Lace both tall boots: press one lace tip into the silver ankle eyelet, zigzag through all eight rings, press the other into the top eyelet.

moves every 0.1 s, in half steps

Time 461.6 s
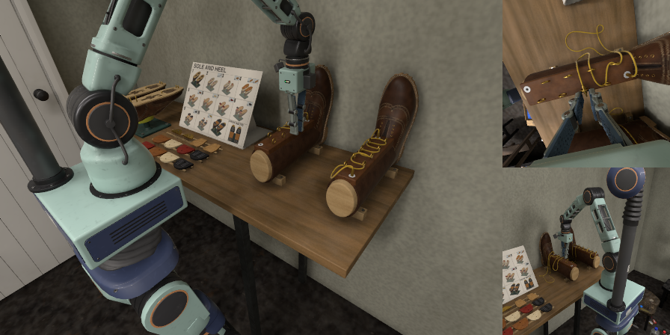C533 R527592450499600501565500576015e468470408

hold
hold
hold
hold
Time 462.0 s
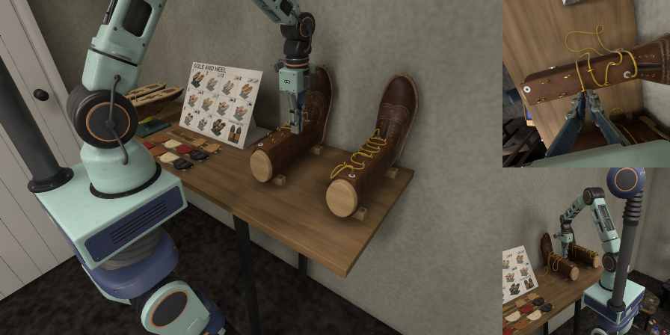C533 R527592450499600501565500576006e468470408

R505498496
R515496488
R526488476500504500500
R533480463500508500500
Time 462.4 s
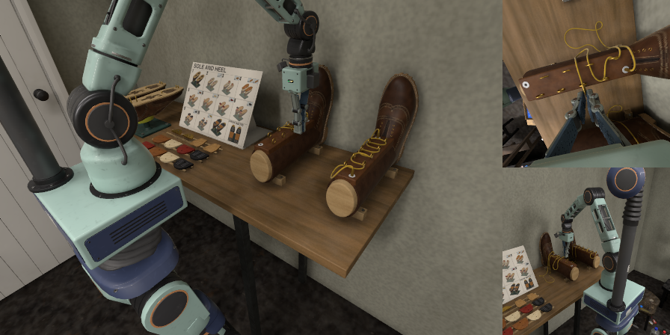C533 R530591447499600501566500575006e469470407

R539466448499520498500
R540450433501540497500
R538434423504554499500
R540428416504560499500
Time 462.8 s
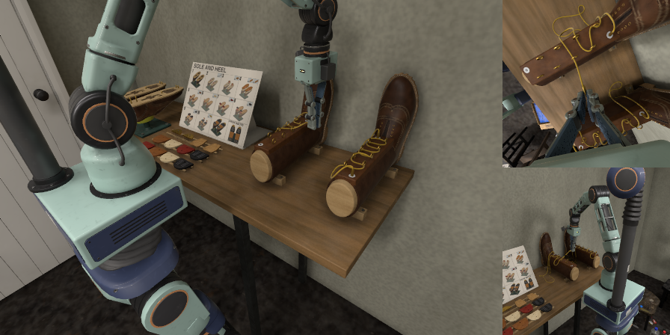C533 R538580433501600502584498554006e467466400

R543424411501562497500
R543424411502562499500
R543424411502564499500
R545424410502564499500
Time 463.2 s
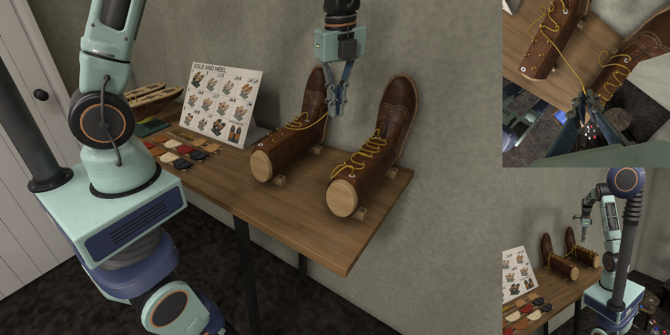C533 R548564414503600503599496510006e464463393

R545424410501564497500
R544424408501562497500
R543426411503562497500
R543428413503560497500
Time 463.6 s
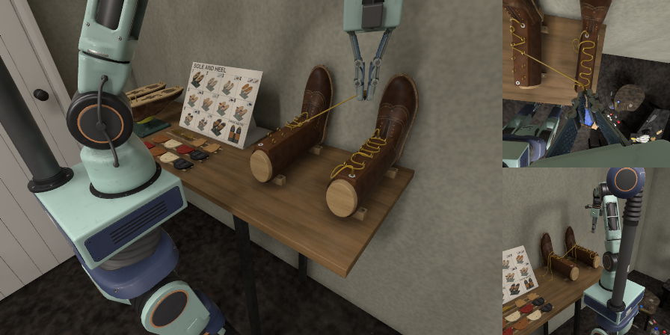C533 R556549397506600502595495468006e466463389

R535440426501550497500
R527454446501540497500
R515476471499530498500
R501494496500524500500e502502512
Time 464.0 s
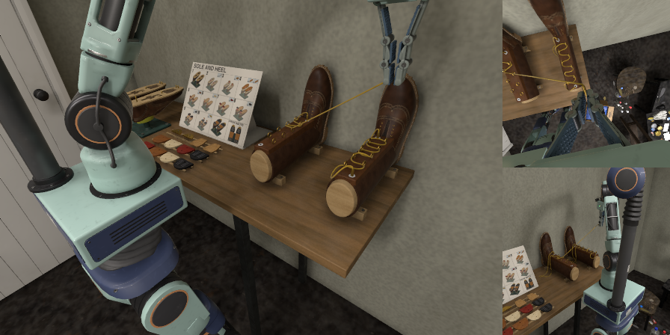C533 R563537382508600501576494435006e469464387

R486516522501528502500
R473536544501538502500
R461554563501550502500
R453564578503560503500
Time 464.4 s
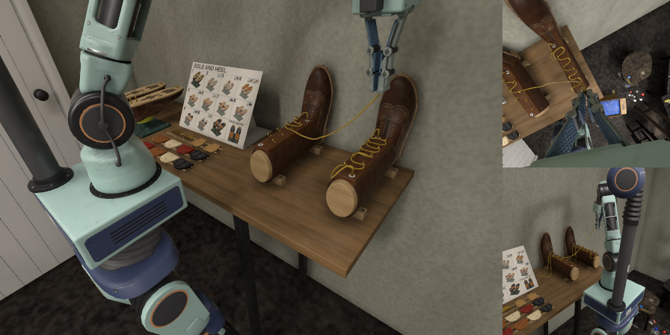C533 R558544391507600499554495416006e465463392

R448570586504566505500
R446572587504568505500
R446572587506570504500
R446572587506570504500
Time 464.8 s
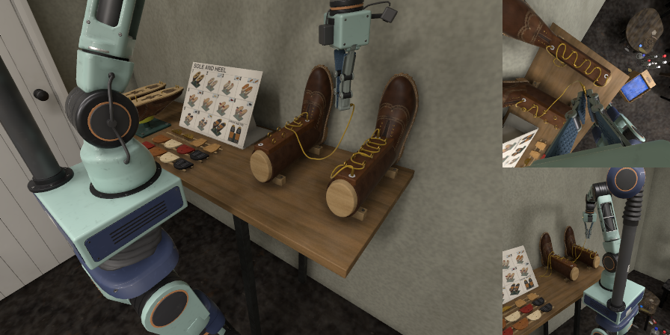C533 R546560410504600499506498400006e460463400

R446572587504570505500
R448572586503568503500
R447570584503568503500
R448564580504564505500
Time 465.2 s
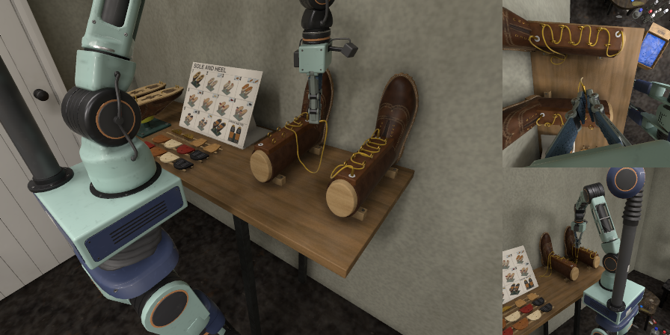C533 R534575428501600499456500410006e457465410

R448552574503552503500e483516546
R451536560503530501500e476508534
R450522552503512501500
R450514545
